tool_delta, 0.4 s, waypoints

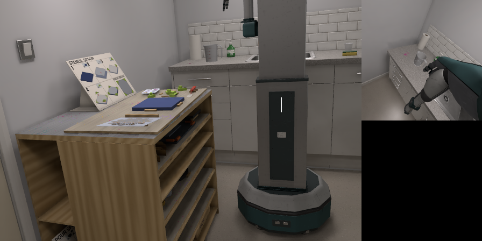R 327 -97 2411, -24 97 -9, -6 8 99, 71, tips 15 -12 123, 15 105 124, 6 43 74. Base. Camera 1227, -3 28 96, 100 9 0

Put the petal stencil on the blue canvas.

R501499500500500500500t500500500i500499500m500500499 B409500502
